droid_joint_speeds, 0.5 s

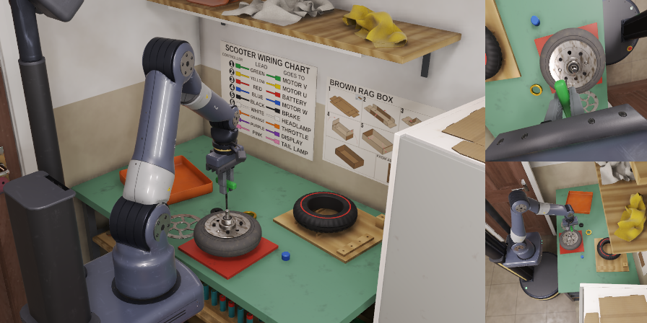R joints -19 30 97 0 53 104, 445 134 186, 0 0 -100, -100 -8 0, 15. Torso joints 552. Base. Camera -595 -1011 1060, 62 64 -45, 72 -70 -1

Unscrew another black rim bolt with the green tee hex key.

[0.00, 0.03, 0.01, -0.01, -0.04, 1.11, 1.00, 0.000, 0.000, 0.000, 0.000]
